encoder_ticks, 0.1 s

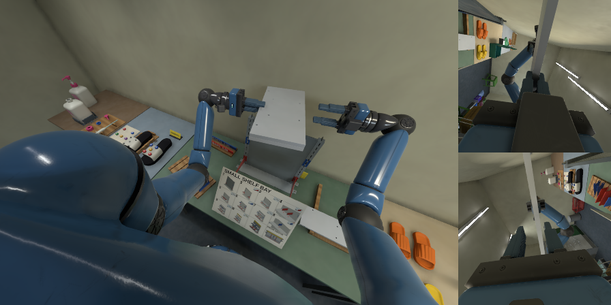R joints 4 49 74 94 -101 -142, 632 -33 590, -14 99 -5, -7 -6 -100, 40. L joints 20 34 96 98 -96 46, 592 164 576, 17 -98 3, 9 5 99, 12. Torso joints 807. Base. Camera 99 36 926, 54 29 -79, 48 -88 0
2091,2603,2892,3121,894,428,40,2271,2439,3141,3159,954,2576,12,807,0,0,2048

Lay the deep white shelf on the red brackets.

2093,2598,2907,3121,897,437,40,2278,2377,3276,3113,956,2679,0,807,0,0,2048
